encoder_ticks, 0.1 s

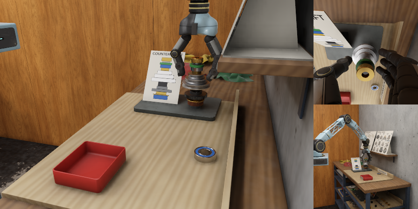R joints -38 49 -3 83 3 47 26, 692 457 151, 1 1 -100, 99 13 1, 82, tips 0 -52 176, 30 43 178, 0 54 178, -30 44 179. Torso joints 649. Camera 959 -362 373, -42 83 -37, 90 45 -2
1621,2605,2016,2993,2085,2587,2344,82,0,-52,176,30,43,178,0,54,178,-30,44,179,649

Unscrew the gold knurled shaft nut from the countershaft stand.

1610,2586,2001,2993,2103,2611,2401,72,0,-41,176,26,43,178,0,54,178,-30,44,179,649
